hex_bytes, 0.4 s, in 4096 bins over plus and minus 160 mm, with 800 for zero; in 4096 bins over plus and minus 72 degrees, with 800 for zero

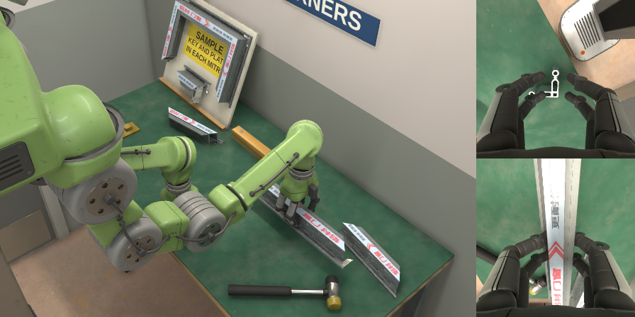R 146 1036 912, 0 100 0, 76 0 65, 14, tips 18 -14 146, 18 16 146, -18 16 146, -18 -14 146. L -141 1065 895, 0 100 0, -100 0 -9, 32, tips 18 24 146, 18 -24 147, -18 -24 147, -18 24 146. Base. Camera 1119, 0 68 73, 100 0 0

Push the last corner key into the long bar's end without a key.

800800800800800800FFF80080080080080080080080080080080080080B7FD936800800800BEE800800800800800800800800800800800800800800800
